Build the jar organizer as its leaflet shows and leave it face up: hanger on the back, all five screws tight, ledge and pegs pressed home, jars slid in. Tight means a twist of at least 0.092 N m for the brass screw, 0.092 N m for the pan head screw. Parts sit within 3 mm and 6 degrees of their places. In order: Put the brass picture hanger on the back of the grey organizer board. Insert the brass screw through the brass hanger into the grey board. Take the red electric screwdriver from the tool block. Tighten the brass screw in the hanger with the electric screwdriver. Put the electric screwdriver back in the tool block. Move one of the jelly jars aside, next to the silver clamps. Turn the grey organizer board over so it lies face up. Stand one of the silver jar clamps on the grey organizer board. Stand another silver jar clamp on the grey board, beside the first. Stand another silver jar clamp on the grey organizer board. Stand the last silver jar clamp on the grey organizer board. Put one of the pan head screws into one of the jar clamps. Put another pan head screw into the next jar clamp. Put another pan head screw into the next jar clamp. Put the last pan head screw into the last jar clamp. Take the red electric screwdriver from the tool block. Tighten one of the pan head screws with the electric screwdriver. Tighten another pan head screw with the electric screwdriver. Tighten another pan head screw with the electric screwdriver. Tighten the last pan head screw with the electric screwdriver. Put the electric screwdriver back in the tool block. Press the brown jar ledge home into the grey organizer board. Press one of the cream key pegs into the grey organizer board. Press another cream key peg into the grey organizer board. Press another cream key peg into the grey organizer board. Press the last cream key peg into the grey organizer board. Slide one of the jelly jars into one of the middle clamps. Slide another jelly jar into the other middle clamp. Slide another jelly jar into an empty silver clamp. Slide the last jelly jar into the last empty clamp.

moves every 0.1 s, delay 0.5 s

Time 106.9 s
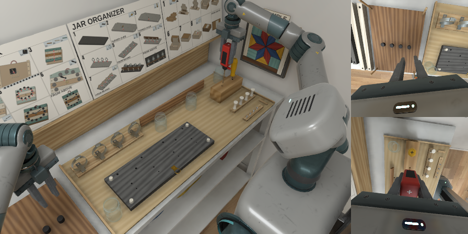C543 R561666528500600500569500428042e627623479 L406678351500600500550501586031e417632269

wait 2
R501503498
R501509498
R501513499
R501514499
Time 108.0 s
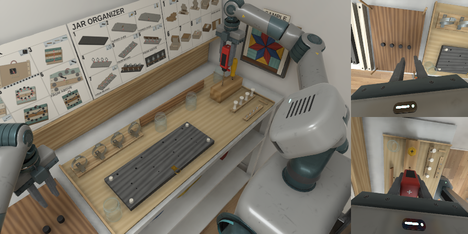C543 R561669527500600500569500428042e628624479 L406678351500600500550500586031e417632269

R501519499
R500511498
hold
hold
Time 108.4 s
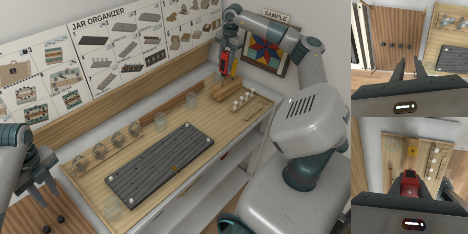C543 R560677527500600500569500428042e629627480 L406678350500600500550500586031e417632269

hold
hold
R501499499500500500526 L508503500500506500540
R501497499 L518506502500512500500
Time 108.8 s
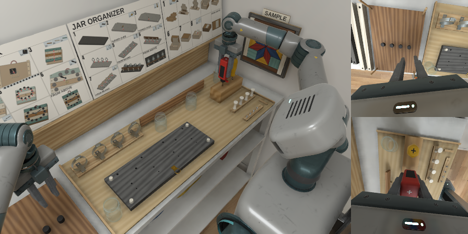C543 R561685528500600500569500428042e631630480 L406678351500600500550501586031e417632269

R501487499 L530511504500520500500
R500474499 L538514506500526500500
R500457499 L544517507500530500500
R500446498 L546518508500531499500
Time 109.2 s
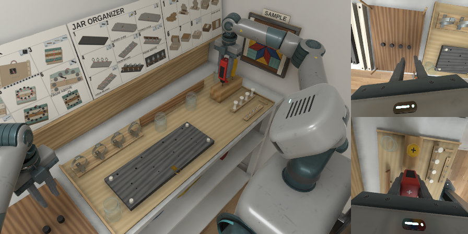C543 R561686527500600500569500428043e631630480 L406678351500600500551501586031e417632269

R500444492500496500500 L546518508500531499500
R500450484500490500500 L546518507500531499500e497505515
R499468470500479500500 L545517507500531499500e497504517
R499487458500471500500 L542516506500529499500
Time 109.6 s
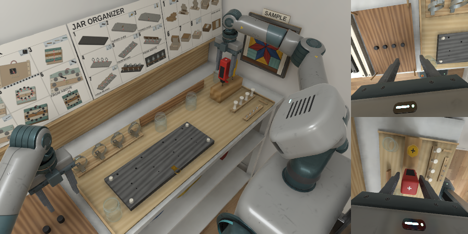C543 R561680527500600500569500428068e630628480 L417683353499600500571501570071e417633269

R499505450500466499500 L535513506500524499500
R498513448500464499500 L525509504500517499500
R498519446500463500500e518510497 L514505502500509500500
R498523446499463500500e516509497 L506502500
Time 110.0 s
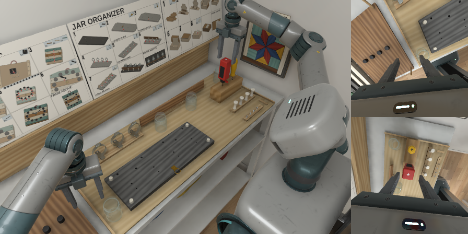C543 R560661524500600500575500433068e628621479 L434690356499600500593501537071e416636274

R498524446499463500500
R498524446498464500500
R498524447498464500500
R498523449498466500500
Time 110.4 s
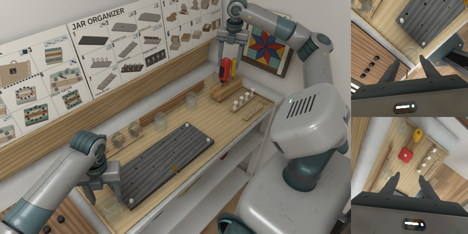C543 R560663507500600501595500470068e634622478 L445694358499600500600501510071e415637280

R498519458499471500500
R498514468499479500500
R499508481499488500500
hold
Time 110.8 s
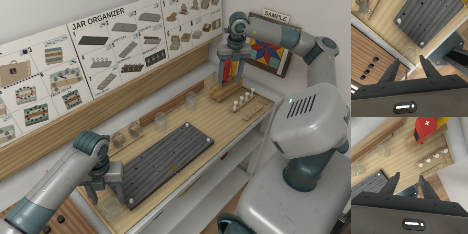C543 R559671488500600501599500515068e640626476 L446695359499600499600501508071e415637281

hold
hold
hold
hold
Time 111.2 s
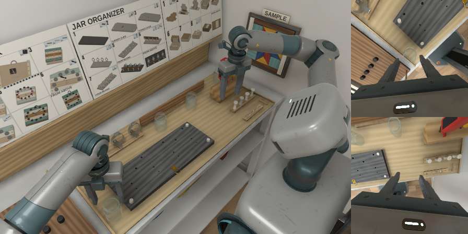C543 R559678474500600501588500547068e642629476 L446695359499600499600501509071e415637281

L500499498
L499499498
hold
hold
hold
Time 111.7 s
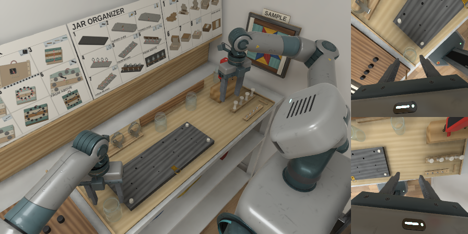C543 R559678473500600500587500549068e642629476 L446695359499600499600501509071e415637281

L502509501
L503518503
L503528502
L502530501
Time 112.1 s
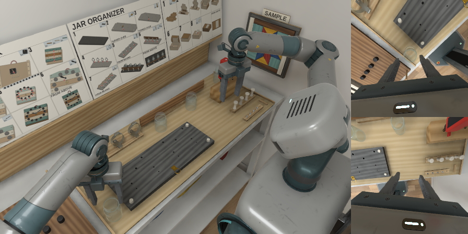C543 R559678473500600500587500549068e642629476 L446694358499600499600501509071e415637280

L501529499
R501499499 L501524499
L500514499
hold
hold
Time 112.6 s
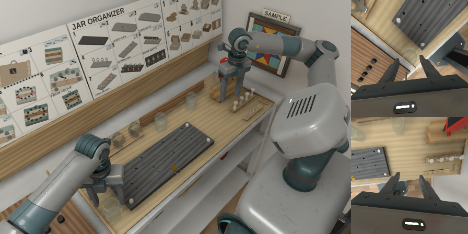C543 R559678473500600500587500549068e642629476 L446700359499600499600501509071e415640281

L501499499
L501499499501501500460
L501499499501501499460
L500499499500500500460
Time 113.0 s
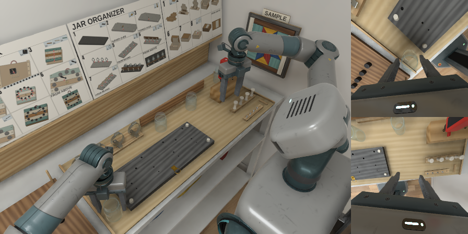C543 R559678473500600500587500549068e642629476 L446709359499600499600501509071e415645281

L500500499500500500490
L500500499500500500490
L500500499500500500490
hold
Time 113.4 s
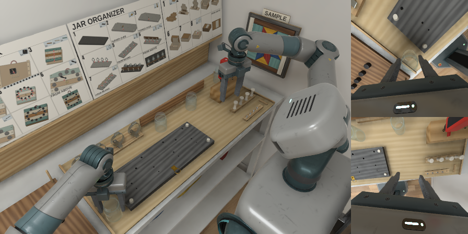C543 R559678473500600500587500549068e642629476 L446710359499600500600501508057e415645281

hold
hold
hold
L499489502
L495480507
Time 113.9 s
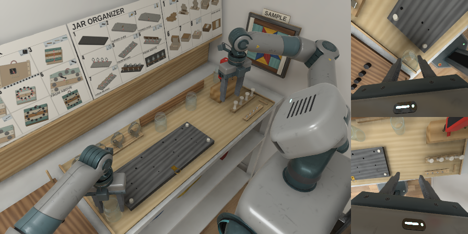C543 R559678473500600500587500549068e642629476 L446710359500600500600500508057e415646280

L485476521e499486517
L474480534
L467483545
L463486549
L462489550
L462495549
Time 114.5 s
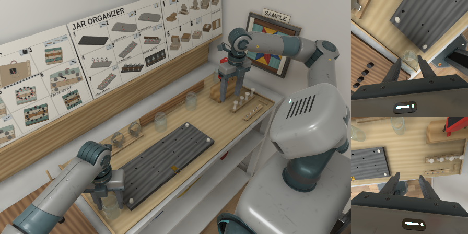C543 R559678473500600500587500549068e642629476 L445705361500600500600500508057e415644281

L466506544e504503538
L471517537e504507532
L480521525e503509523
L489519514e502509513
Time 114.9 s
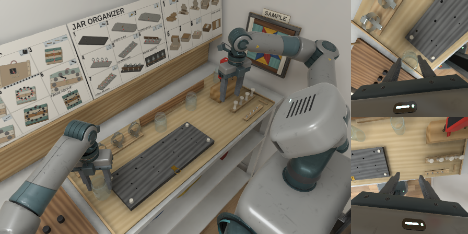C543 R559679473500600500587500549068e642629476 L433700377501600499600499508057e414641293

L495516505
L499513501
L500509499
hold
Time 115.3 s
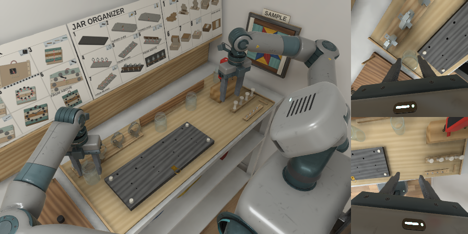C543 R559678473500600500587500549068e642629476 L421703392501600499600499508057e415641307

hold
hold
R494504492500499502540 L501499499500500500515
R486509485500498504540 L501497499
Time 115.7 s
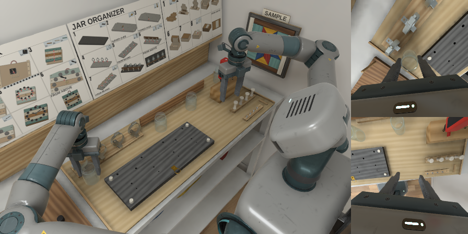C543 R559678473500600500587500549068e642629476 L419709395500600500600500508057e416644310

R476515476499497506540e489502504 L501488499
R469519471499496508520e485503505 L500477499
R464522466498496509500e482506507 L502464499501499499500
R463524464498496510500e480508507 L506457497501497499500
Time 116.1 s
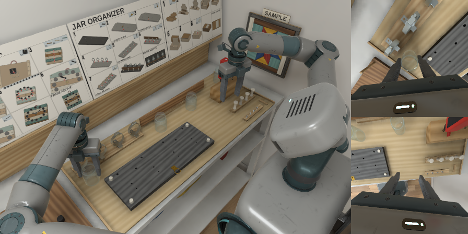C543 R559679473500600500587500549069e642629476 L419710395500600500600500508057e416645310

R462524463498495510500 L522462491502489496500
R463525463498495510500 L539474484503480494540
R463523464497495510500 L550490479505473492540
R466521466497496510500 L554501478507471491535e496507469
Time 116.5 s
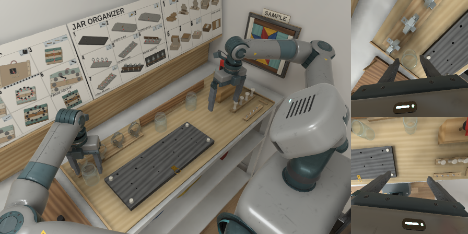C543 R550685465492600499585507552128e639630477 L419705395500600500600500508072e416643310

R472517472498496508500 L556510479508470491500e497509469
R480512479498497506500e484507503 L556513479508471492500
R489506488 L555515480508471492500
L552515481508473493500
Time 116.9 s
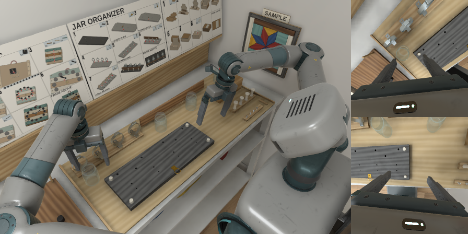C543 R536694452481598496580518557128e631633480 L428693392504600504597495524108e416638307

L543513484507478494500
L531509488506484496500
L518504493
hold
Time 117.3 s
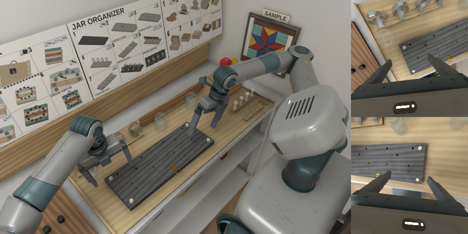C543 R527700442473596492576526560128e623638482 L447696385509598516581483556128e414640295

L503500499500499499500
hold
hold
hold
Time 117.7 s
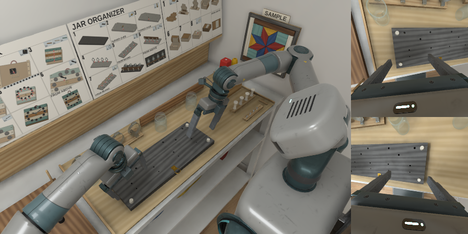C543 R526700442472596491575527560128e623637482 L462700380509596527562474574128e414644288

hold
hold
R501500500
hold
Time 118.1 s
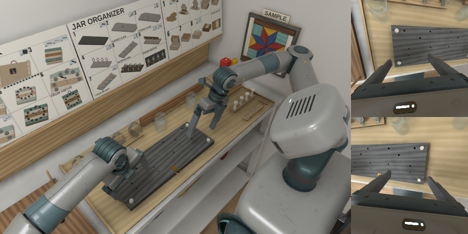C543 R526700442472596491575527560128e623637482 L463701380509596528561473575128e414644288

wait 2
R500508498 L501508499
R499516497 L501516500
R499522496 L501523500
R499523497 L501523501
R499522497 L502522500
R499519497 L503518500
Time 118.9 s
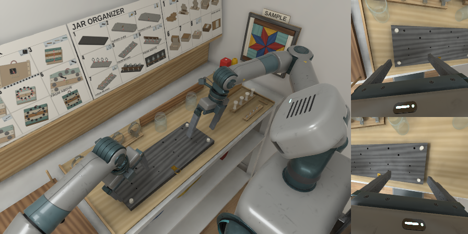C543 R526701442472596491575527560128e623638482 L463701380509596528561473575128e414644288

R499511498 L502512500
R500505499 L501505500
hold
hold
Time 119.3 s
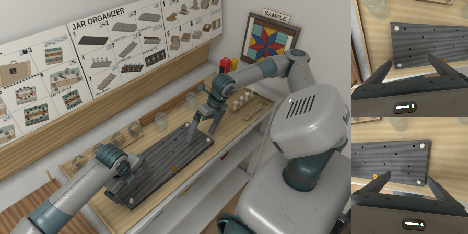C543 R526709441472596491575527560128e622641482 L463709380509596527561473575128e415648288

hold
R500499498 L502499500
R498499496 L504499502
R496499495 L505499504
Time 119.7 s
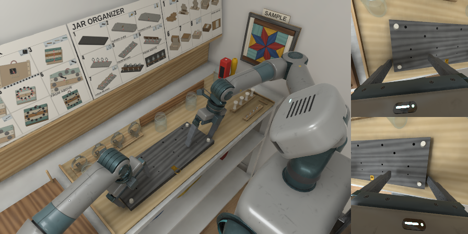C543 R525713441472596491575527560128e621644482 L463713380509596528561473575128e415652288

R495499494 L505499504
R495499494 L506499505501501500500
R494498493 L507498506
R494498493499500502500
R494497493
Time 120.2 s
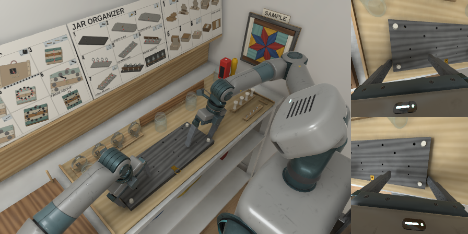C543 R525713440472596491575527560128e621644482 L464713381509596528561473575128e415652289

hold
hold
R495486493 L507487505503499497500
R495475493496501503500 L508475505502499496500
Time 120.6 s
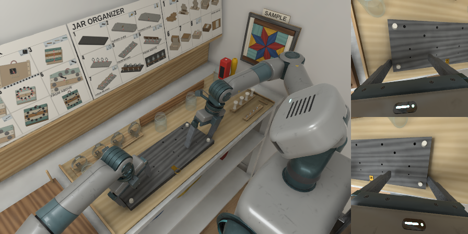C543 R525713440475596493576524560128e618644483 L464713381507596526562476575128e415651291

R496464492496501502500 L508464504
R496460492495500501500 L509460503501500495500
R496457491495500501500 L509458503501500494500
R497456491494501500500e498479499 L510456502500499493500
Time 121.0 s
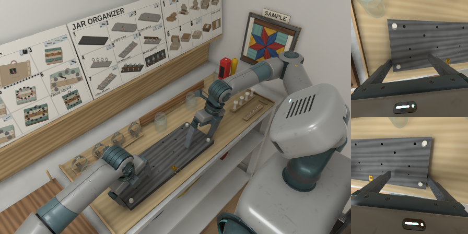C543 R525713440475597494576524561128e617644483 L464713381507597525562476575128e415651292

R499452489492501499500e497477498 L511453501498499492500
R501451488490501497500e495479498 L513451500496499490500
R505455488487500494500e497483499 L518455499494499488500
R510463488485501492500 L523463499492499486500
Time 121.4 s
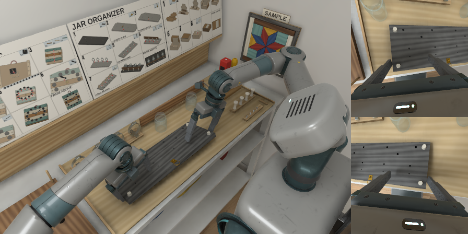C543 R525702440477597492576523560128e617639483 L464701381508597523562477575128e414646293

R515475489484501491500 L528476500491499484500
R519485489484501491500 L531486501490498483500
R521494490483501490500 L533494502490498484500
R521499491483502490500 L534498503489498484500
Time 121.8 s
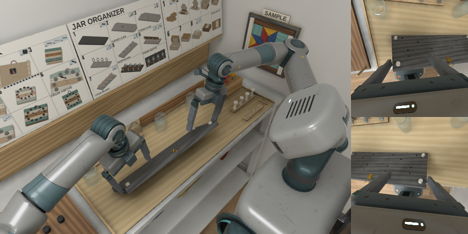C543 R527686438483598486578522558128e616630482 L466686379515598516560479577128e415637296

R518502493484502490500 L531502504489497484500
R513504495484502490500 L526504507489497484500
R501507502484503490500 L514507513490497484500
R489510509485503490500 L501510521490497485500
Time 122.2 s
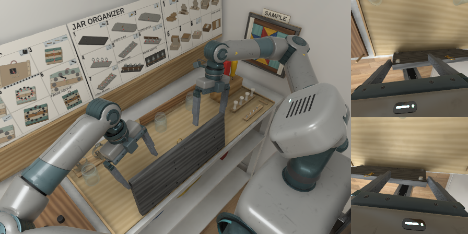C543 R534678437498596470581519555128e615627482 L474678377530595501557481580128e415633302

R476512517488503493500e469512503 L488511529493496488500e506517522
R468512522492503496500e466510502 L480512534496496492500
R464511525497504501500e468508501 L476512536501496496500
R463514526501504505500e473506500 L475515538505496500500
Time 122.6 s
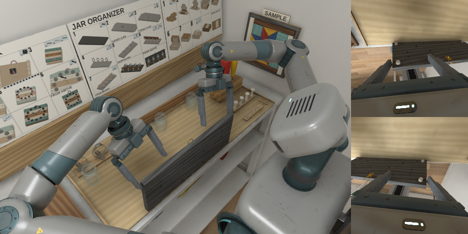C543 R542679437513588455584515553128e616631482 L482680378544588486554486583128e416636311

R462518527504504508500 L474519538509496503500
R462522526506503510500 L475523538511496505500
R464527525507503511500 L476527536512496506500
R466530522507503511500 L479531534512496507500
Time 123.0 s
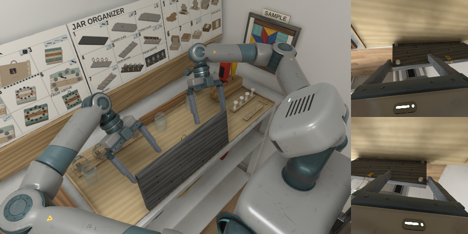C543 R535684446523581446585511552128e607635483 L475684386554581476553490584128e418641319

R470532518507504511500 L482533530512497507500
R474534514506503510500 L486535526512497507500
R478532510506503510500 L491533522511497506500e500513498
R483529505505503509500 L495530517510497504500
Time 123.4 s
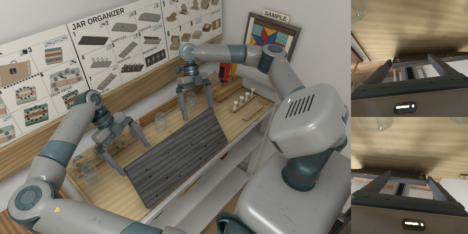C543 R524691457517585451584513553128e598637483 L463691398549585481554487583128e420643326

R487523500504503508500e504508501 L499523512508497503500
R491517496502502506500e503507500 L503517509507497502500e500512499
R492508494 L505509506e500509498
R494502493 Le500504498
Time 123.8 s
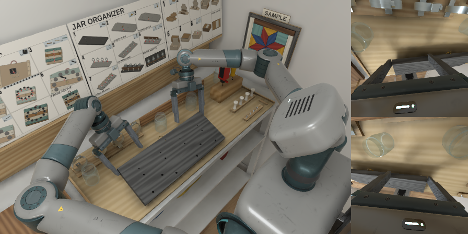C543 R515704466508591459582517554128e595641483 L455704406540591491555484582128e421648328

R494499493498503503500
hold
hold
R497499496497502504500 L504500502504498496500
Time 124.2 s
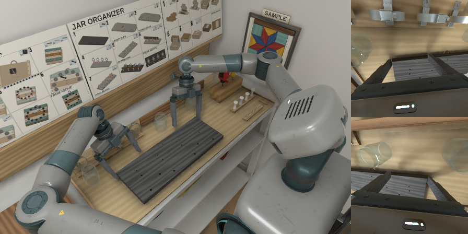C543 R513713469502594465582518555128e596645483 L452713409534594497556482581128e420651326

R500498498496503505500 L501499499505497496500
R501492500 L499495498506497496500
R503484501497503504500 L498488497
R506470501 L498473497503498498500
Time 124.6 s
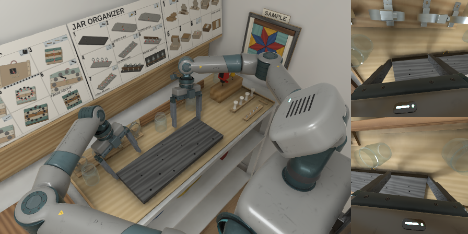C543 R513713469502594466582518555128e596645483 L452713409534594497556482581128e420651326

R512462502500500501500 L498461501501499500500
R529471504503498500500 L500461516501502504500
R546488505506497500460 L502469534501504508500
R558502508508496500460e553496497 L504478549501506511500
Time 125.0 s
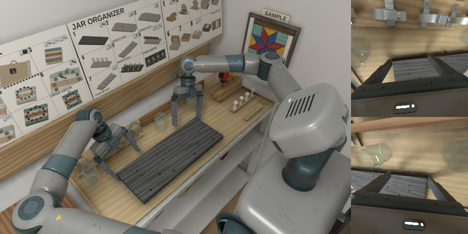C543 R513712469498593463582522552128e599645483 L452712409537593502554478581128e420652323

R562508508509496500460e557497494 L505483556500506513460
R562509507509496500460 L505486558501506514460e534475562
R562508507509496500460 L504488558501506515467
R561507507509495500473 L503492558502506515500
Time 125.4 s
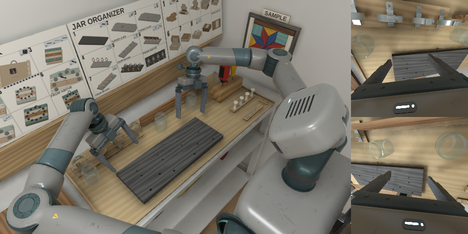C543 R519701470497594465582523553127e604641483 L451700412535594503554477581128e419647323

R561508506509496500500 L504499556503505514500
R561509507509496500500 L503505546503504511500
R561508507508496499500 L501506533502503509500
R560507506508496499500 L500504517
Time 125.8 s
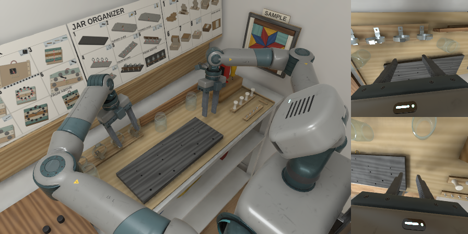C543 R541704474497597476579517559034e625640482 L453694432521598501563486576088e428639344

R556506506508497500500
R546505505507498500500
R534504503506498500500
R519502501
